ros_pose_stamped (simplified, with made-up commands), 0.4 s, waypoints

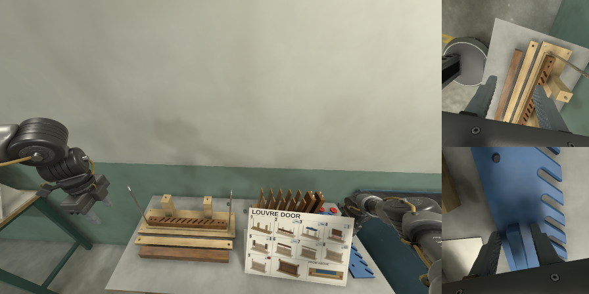R 447 -645 29, 0 0 -100, -9 -100 0, 42. L 460 350 384, 0 0 -100, 100 -9 0, 52. Base. Camera 138 -9 836, 82 -9 -56, -11 -99 0
right_pose: {position: {x: 0.4470, y: -0.6447, z: 0.0287}, orientation: {x: -0.999, y: 0.044, z: -0.002, w: 0.002}}
right_gripper: {position: 0.0423}
left_pose: {position: {x: 0.4600, y: 0.3503, z: 0.3839}, orientation: {x: -0.737, y: -0.676, z: 0.000, w: 0.000}}
left_gripper: {position: 0.0520}
base: {forward: 0.0000, left: 0.0000, turn_left: 0.000}

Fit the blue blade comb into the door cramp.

right_pose: {position: {x: 0.4473, y: -0.6449, z: 0.0282}, orientation: {x: -0.999, y: 0.044, z: -0.001, w: 0.002}}
right_gripper: {position: 0.0053}
left_pose: {position: {x: 0.4600, y: 0.3501, z: 0.3839}, orientation: {x: -0.737, y: -0.676, z: 0.000, w: 0.000}}
